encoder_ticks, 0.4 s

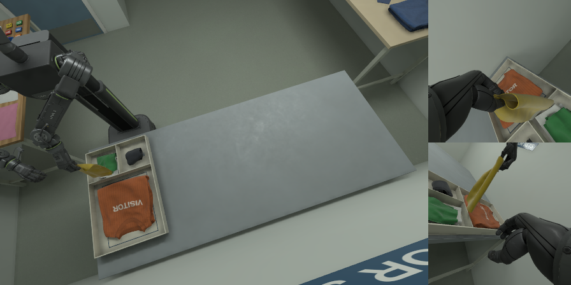R joints 109 58 -141 112 117 6 -28, 515 -175 192, 25 28 -93, 63 68 38, 34, tips 12 16 105, 18 63 105, 3 63 105, -11 63 102, -23 65 92. L joints 128 27 -130 101 84 -53 71, 571 107 331, -4 7 -100, -100 6 5, 0, tips 9 -36 104, 19 -43 106, 3 -51 106, -10 -57 102, -23 -64 92. Torso joints 796. Base. Camera 967 762 1187, -36 2 -93, 24 97 -7
3290,2707,440,3325,3375,2114,1724,34,12,16,105,18,63,105,3,63,105,-11,63,102,-23,65,92,3501,2352,570,3201,3005,1447,2852,0,9,-36,104,19,-43,106,3,-51,106,-10,-57,102,-23,-64,92,796,0,0,2048

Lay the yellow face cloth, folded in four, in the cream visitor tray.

3293,2705,438,3326,3377,2116,1724,34,12,16,105,18,63,105,3,63,105,-11,63,102,-23,65,92,3501,2353,570,3202,3005,1447,2851,0,14,-48,100,17,-33,102,3,-51,106,-10,-56,102,-23,-64,92,796,0,-21,2048
